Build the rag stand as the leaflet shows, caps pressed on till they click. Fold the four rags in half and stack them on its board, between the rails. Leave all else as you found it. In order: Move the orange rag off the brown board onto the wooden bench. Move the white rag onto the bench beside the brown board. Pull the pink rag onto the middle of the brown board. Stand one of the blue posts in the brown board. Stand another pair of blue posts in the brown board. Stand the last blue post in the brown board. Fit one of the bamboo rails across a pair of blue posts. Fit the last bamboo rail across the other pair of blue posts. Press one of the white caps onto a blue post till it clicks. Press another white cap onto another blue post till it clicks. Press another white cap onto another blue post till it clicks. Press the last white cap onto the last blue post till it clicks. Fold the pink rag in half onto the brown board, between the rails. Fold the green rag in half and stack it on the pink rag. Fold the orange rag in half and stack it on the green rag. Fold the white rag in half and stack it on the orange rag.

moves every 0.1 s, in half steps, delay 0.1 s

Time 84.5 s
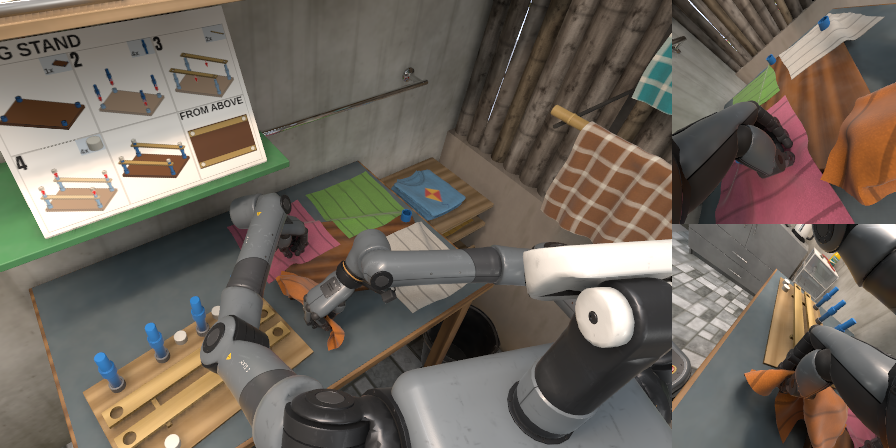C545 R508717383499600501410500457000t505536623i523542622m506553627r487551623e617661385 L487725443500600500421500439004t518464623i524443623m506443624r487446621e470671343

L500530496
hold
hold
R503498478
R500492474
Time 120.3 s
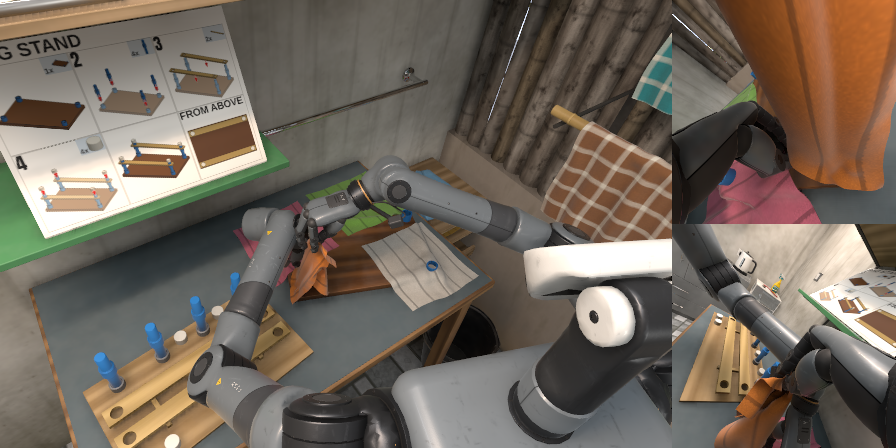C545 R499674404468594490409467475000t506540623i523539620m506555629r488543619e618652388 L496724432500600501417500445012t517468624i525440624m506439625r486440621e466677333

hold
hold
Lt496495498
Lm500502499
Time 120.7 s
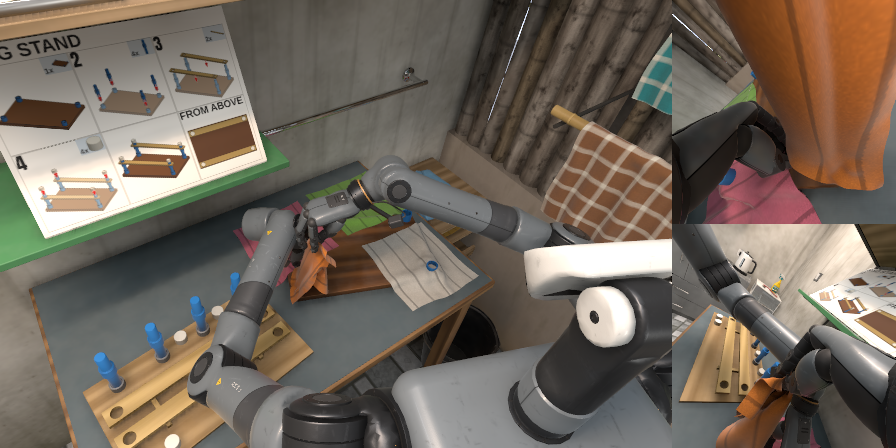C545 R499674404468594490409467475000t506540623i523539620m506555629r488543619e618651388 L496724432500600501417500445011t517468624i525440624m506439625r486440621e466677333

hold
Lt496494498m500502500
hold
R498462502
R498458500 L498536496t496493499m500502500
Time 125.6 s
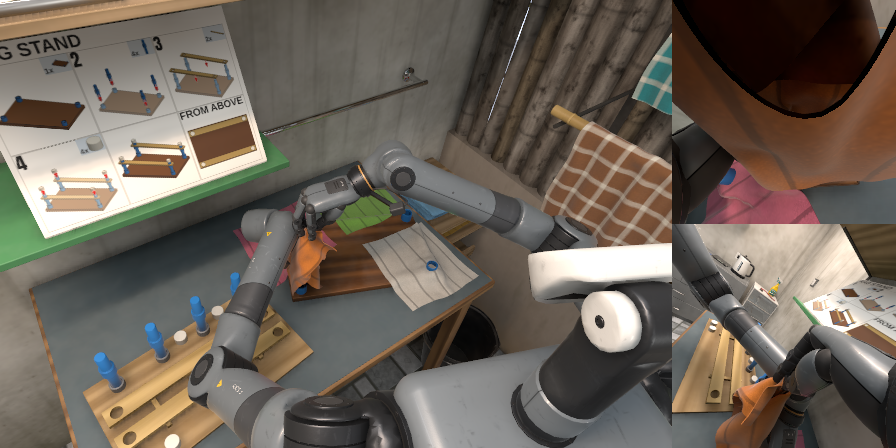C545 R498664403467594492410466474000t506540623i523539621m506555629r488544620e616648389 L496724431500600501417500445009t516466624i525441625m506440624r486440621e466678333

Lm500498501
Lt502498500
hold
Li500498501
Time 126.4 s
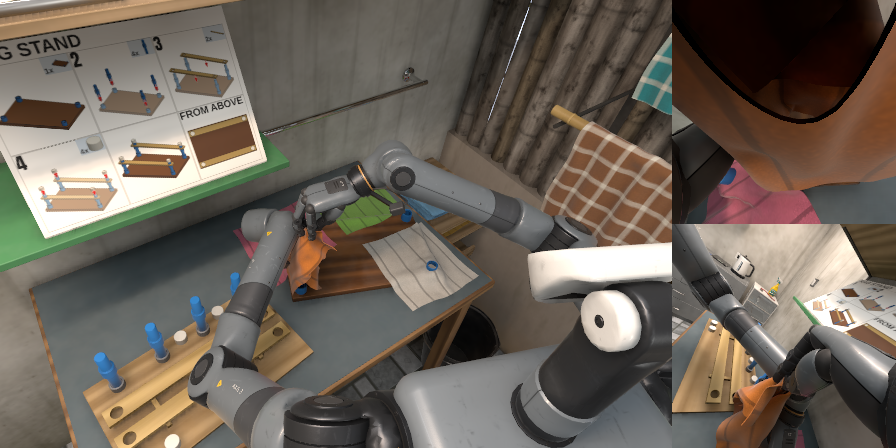C545 R498664403467594492410466474000t506540623i523539621m506555629r488544620e616648389 L495724431499600501417500445009t516466624i525440625m506440624r486440621e466677333

Lt503499500m500497501
hold
hold
hold
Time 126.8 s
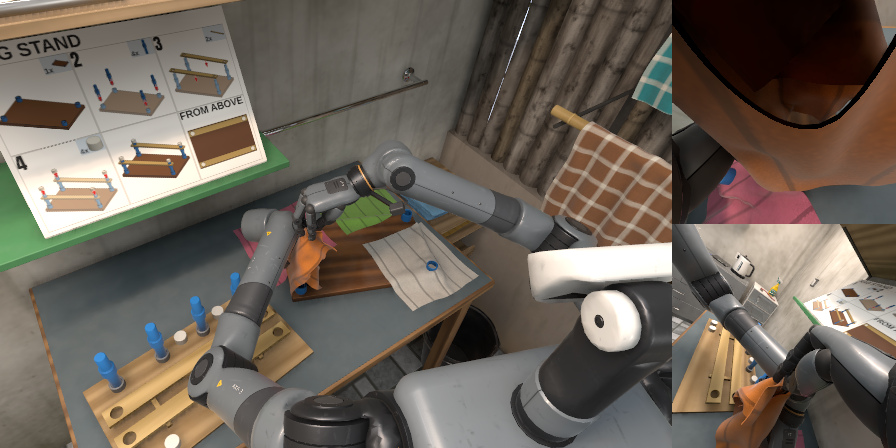C545 R498664403467594492410466474000t506540623i523539621m506555629r488544620e616648389 L495724431500600501417500445009t517466623i525440625m506440624r486440621e466677333

Lt503499500
hold
Lt503500500
R500504508
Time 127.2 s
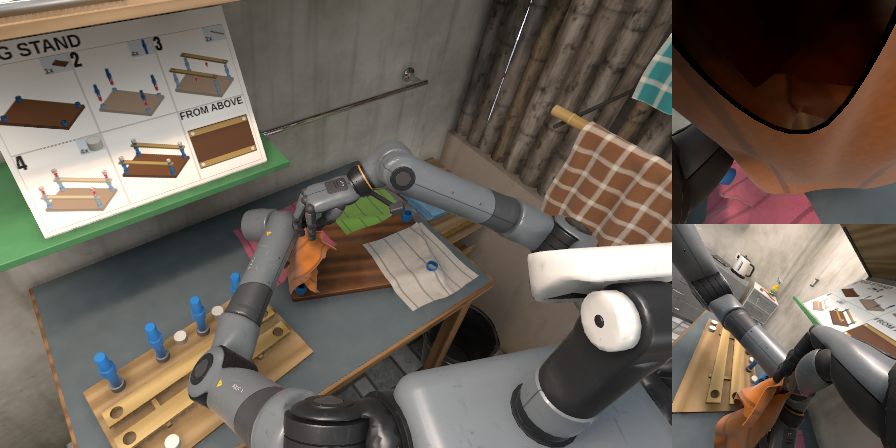C545 R498664403467594492410466474000t506540623i523539621m506555629r488544620e616648389 L495724431500600501417500445010t517466623i525440625m506440624r486440621e466678333

R510504507500502498500 Li500497501
R526502506500504494500 Lt503499501
R542500507501508490500e538484500
R554500507501510488500e552480497 Lm500498502
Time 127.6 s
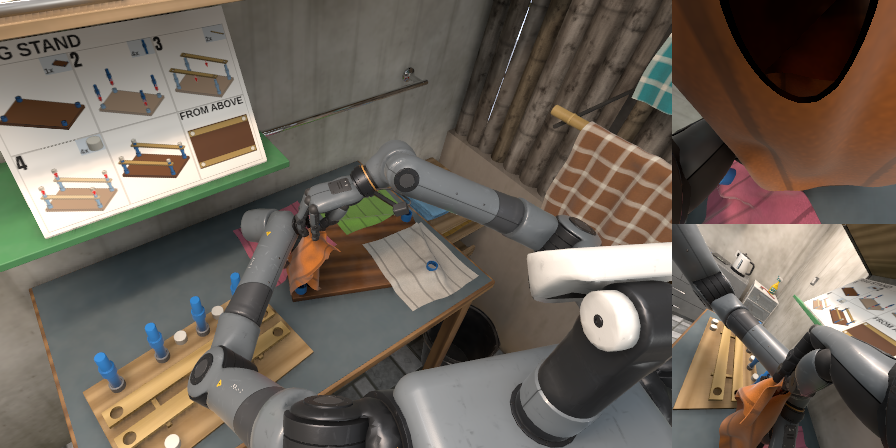C545 R501663403468595493409468476000t506540623i523539621m506555629r488544620e619647389 L495724431500600501417501445010t517466623i525441625m506440624r486440621e466678333

R560500508501510488500
R560500506499510488500 Li500497500
R560502506499510486500 Lt503500500
R560506506501512486500
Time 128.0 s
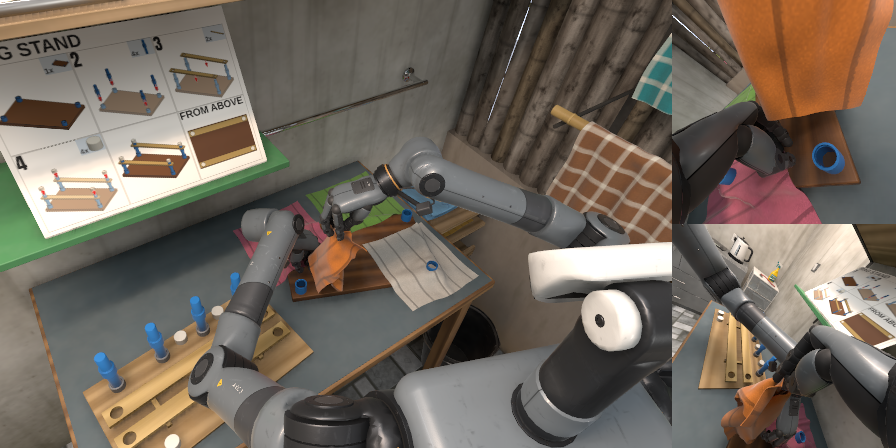C545 R514663403476597496405476483000t506540623i523539621m506555629r488544620e630644388 L495724431499600501417500445010t517466624i525439625m506440625r486440621e466677333

R560510506501514488500 Lt503500500i500501500
R558516504499514490500
R556520503499516490500 Lm500497501
R554522503499516492500 Li500501500
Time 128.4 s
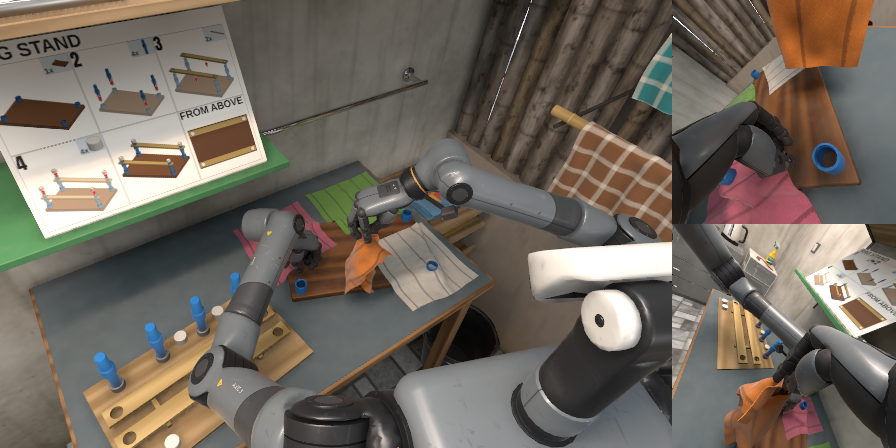C545 R528664402484599499402484492000t506540623i523539621m506555629r488544620e642642385 L496724432499600501417500445011t517467624i525438625m506441625r486440621e466677333

R550524503499516492500e550486475
R544522503499514492500 Li500502500
R530516504498510494500 Lt502499500
R518512505500506496500
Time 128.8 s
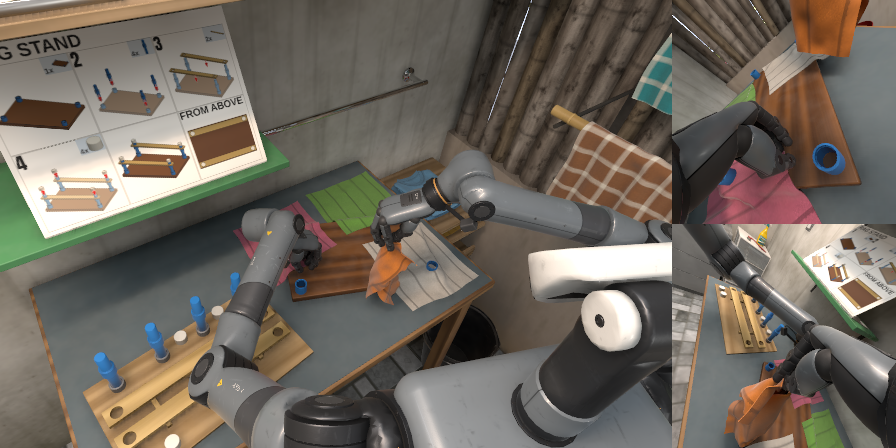C545 R540668402490599500401490504000t506540623i523539621m506555629r488544620e653639379 L496724432500600501417500445011t517467624i525439625m506440625r486440621e466678333

R510508507500504498500 Lm500497501
Li500502499
R498504508 Lt502498500
Lm500497501
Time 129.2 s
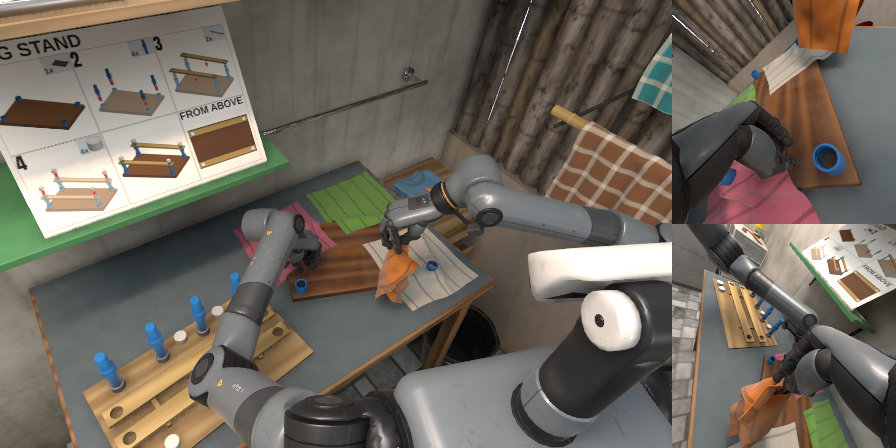C545 R543669401491600501401491508000t506540623i523539621m506555629r488544620e655639377 L496724432500600501417501445012t517468624i525439625m506440625r486440621e466678333

Li500501500
Li500499500
hold
hold
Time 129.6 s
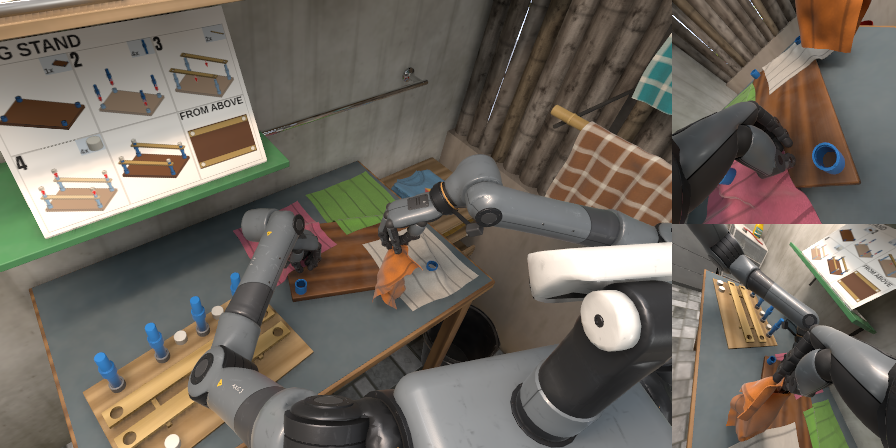C545 R542669402491600501401491508000t506540623i523539621m506555629r488544620e655639378 L495724431499600501417500445010t517467623i525441624m506439625r486440621e466678333

Lm500498501
L498506504500500500500
L498508502498500500500m500499501
L500512498
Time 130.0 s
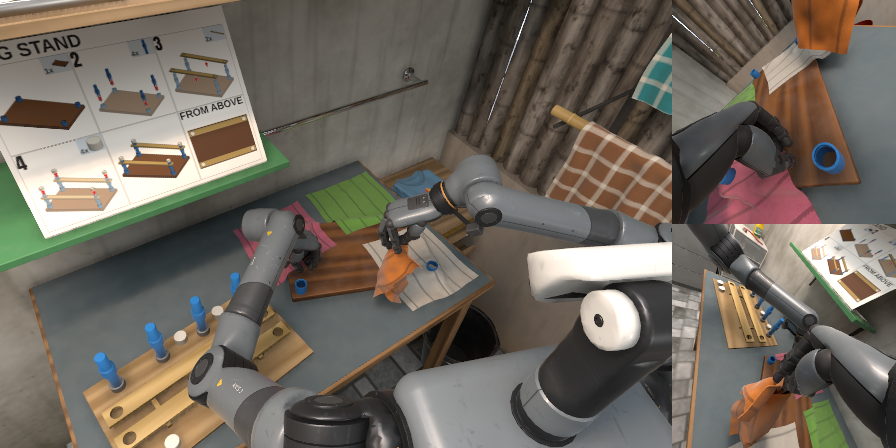C545 R542670402491600501401491508000t506540623i523539621m506555629r488544620e655639378 L495724431499600501417499445010t518466624i525440624m506439625r486440621e465677333

L500504494500500498500t499500500
L500492494
L500482498t499500500
L500476500m500501500
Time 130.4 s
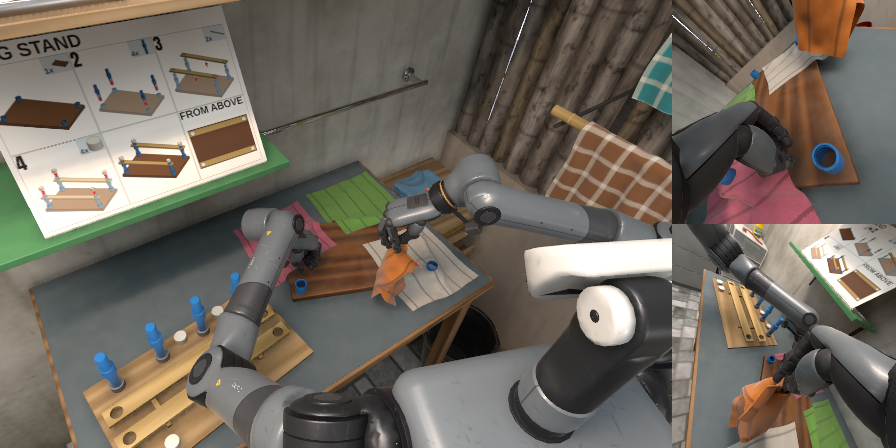C545 R542670402491600500401491508000t506540623i523539621m506555629r488544620e655639378 L495724431500600501417500445010t518466624i525440624m506438625r486440621e465678332

L500482500t499501500
Lm500501499
Lm500501499
hold
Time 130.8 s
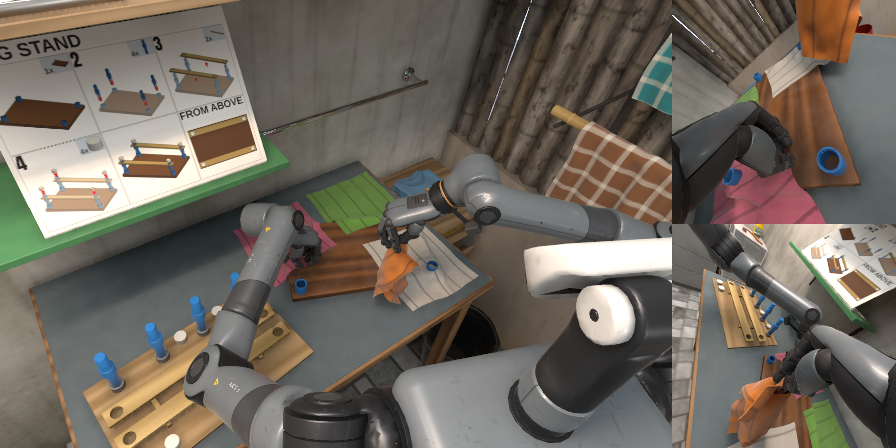C545 R542670402491600500401491508000t506540623i523539621m506555629r488544620e655639378 L495720431500600501417500445010t517467624i525440624m506439625r486440621e464677332

hold
hold
hold
hold
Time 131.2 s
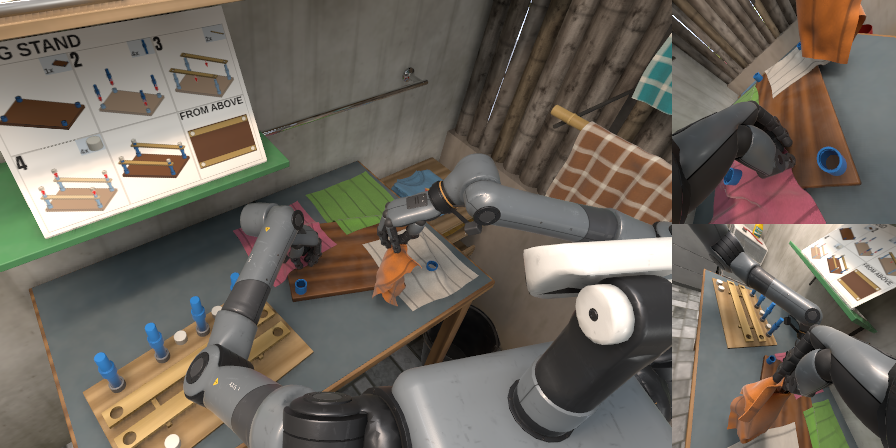C545 R542670402491600500401491508000t506540623i523539621m506555629r488544620e655639378 L495720431500600501417500445011t517467624i525440624m506440624r486440621e464677332

hold
hold
hold
hold
